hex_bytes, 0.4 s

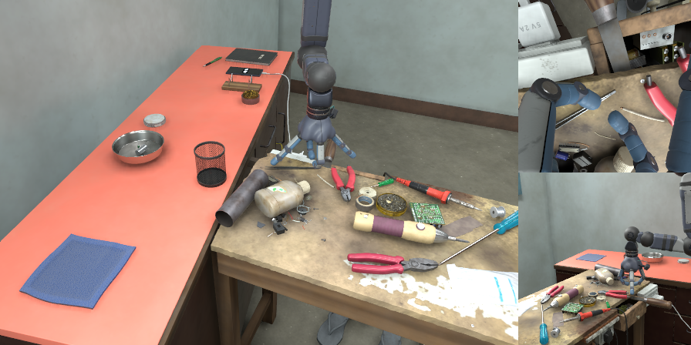R 151 644 933, 0 100 -1, 16 -1 -99, 18, tips 0 -17 132, 113 0 130, 0 17 133, -114 0 130. Base. Camera 667, 0 59 81, 100 0 0

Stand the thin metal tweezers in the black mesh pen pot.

7F18008FB80A80A7F1E1D800800800800800800800800800800800800800800800
